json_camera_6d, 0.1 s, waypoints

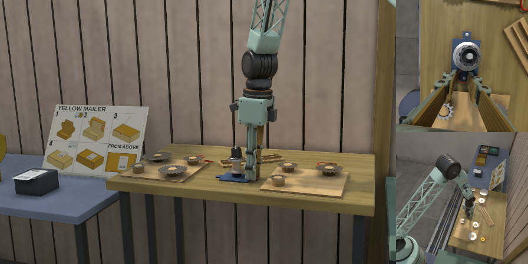R 176 124 1438, -3 97 25, 43 -21 88, 30. Base. Camera 463, -4 -98 -21
{"arm": {"position": [0.176, 0.124, 1.438], "rotation": [-0.902, -0.129, 0.411, 0.430, -0.213, 0.877], "gripper": 0.030}, "base": [0.000, 0.000, 0.000]}

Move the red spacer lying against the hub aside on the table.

{"arm": {"position": [0.175, 0.122, 1.439], "rotation": [-0.903, -0.138, 0.408, 0.429, -0.204, 0.880], "gripper": 0.031}, "base": [0.000, 0.000, 0.000]}
